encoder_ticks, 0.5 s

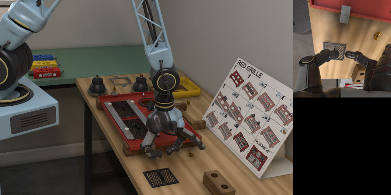R joints 46 30 7 132 -6 14 -22, 449 -306 26, 8 -2 -100, 97 -21 9, 16, tips 0 -21 158, 30 125 157, 0 19 160, -30 124 157. Torso joints 488. Camera -332 -1118 728, 59 70 -41, 78 -62 6
2570,2390,2131,3546,1979,2208,1801,16,0,-21,158,30,125,157,0,19,160,-30,124,157,488

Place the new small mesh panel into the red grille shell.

2610,2405,2114,3554,1986,2184,1799,16,0,-21,158,30,124,157,0,19,160,-30,124,157,488
